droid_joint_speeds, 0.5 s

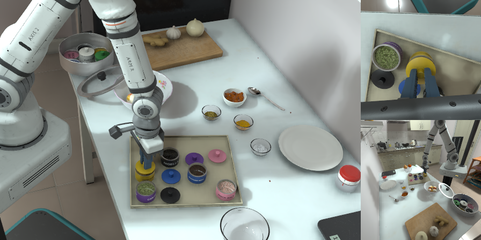R joints 61 27 136 1 17 -35, 233 -313 67, 0 0 -100, 46 89 1, 12. Torso joints 485. Base. Camera -519 -874 1086, 63 39 -67, 57 -82 7

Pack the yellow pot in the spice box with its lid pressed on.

[0.00, 0.13, -0.02, 0.01, -0.10, -0.01, 1.00, -0.001, 0.000, 0.000, 0.000]
